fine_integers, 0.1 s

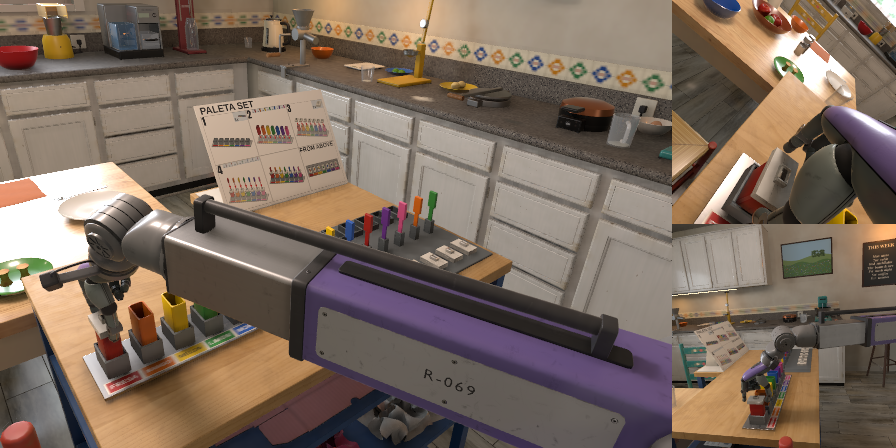R 722 300 99, 0 2 -100, 100 6 0, 40, tips 15 6 122, 15 87 122, 7 35 80, -8 30 72, -18 31 64. Base. Camera 39 409 589, 68 -57 -46, -62 -78 4
72219,29969,9861,-21488,-22717,-150,3966,1514,633,12208,1522,8735,12245,675,3463,8008,-847,3001,7249,-1791,3083,6356,0,0,0

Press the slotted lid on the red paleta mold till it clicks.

72272,30013,11498,-21488,-22720,-153,3834,1513,808,12217,1519,8710,12288,580,3603,8525,-848,3092,7547,-1753,3174,6898,-1,13,0
